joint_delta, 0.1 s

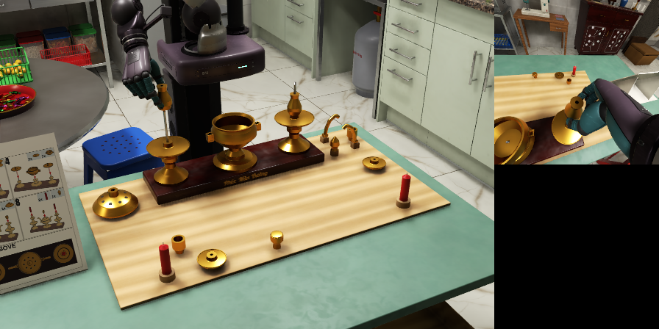R joints 110 33 72 121 -2 15 -8, 424 -230 255, 23 36 -90, 85 -52 0, 20, tips 16 21 124, 15 68 126, 6 45 63, -10 43 55, -22 42 51. Torso joints 727. Base. Camera 1680 -517 809, -80 32 -50, 38 92 -3

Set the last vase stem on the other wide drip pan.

R491507489503496490498485t502517496i502482495m500500500r500500500l500500500 B500500500
